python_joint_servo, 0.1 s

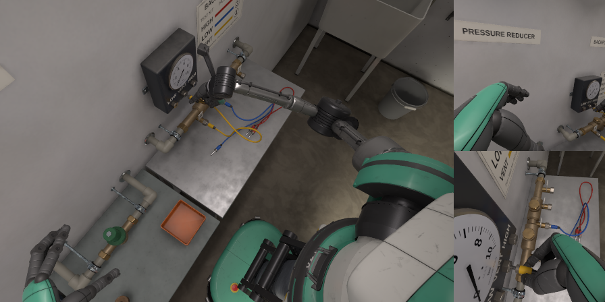R joints 49 40 -38 95 35 -96 142, 591 -260 291, 58 39 -72, -8 -85 -53, 0, tips 13 36 125, 16 57 127, 7 45 63, -10 43 56, -22 42 51. L joints 15 54 13 121 89 -60 26, 456 223 489, 21 -73 -65, -91 9 -40, 96, tips 15 12 123, 21 -106 124, 4 -106 125, -13 -107 122, -28 -104 102. Torso joints 406. Base. Camera 273 119 990, 17 -37 -91, -83 -55 7
right.servo_j([0.854, 0.697, -0.661, 1.650, 0.617, -1.683, 2.482])
right.gripper.move(0.000)
right.move_thumb(0.013, 0.036, 0.125)
right.move_index(0.016, 0.057, 0.127)
right.move_middle(0.007, 0.045, 0.063)
right.move_ring(-0.010, 0.043, 0.056)
right.move_little(-0.022, 0.042, 0.051)
left.servo_j([0.258, 0.939, 0.234, 2.112, 1.559, -1.038, 0.456])
left.gripper.move(0.096)
left.move_thumb(0.015, 0.012, 0.123)
left.move_index(0.021, -0.106, 0.124)
left.move_middle(0.004, -0.106, 0.125)
left.move_ring(-0.013, -0.107, 0.122)
left.move_little(-0.028, -0.104, 0.102)
torso.move(0.406)
base.move(0.000, 0.000, 0.000)

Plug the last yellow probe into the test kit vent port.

right.servo_j([0.860, 0.690, -0.664, 1.638, 0.613, -1.675, 2.478])
right.move_thumb(0.018, 0.061, 0.115)
right.move_index(0.021, 0.030, 0.116)
right.move_middle(0.007, 0.045, 0.062)
right.move_ring(-0.010, 0.042, 0.056)
right.move_little(-0.021, 0.041, 0.051)
left.servo_j([0.263, 0.939, 0.228, 2.106, 1.559, -1.038, 0.453])
base.move(0.000, 0.000, 0.001)
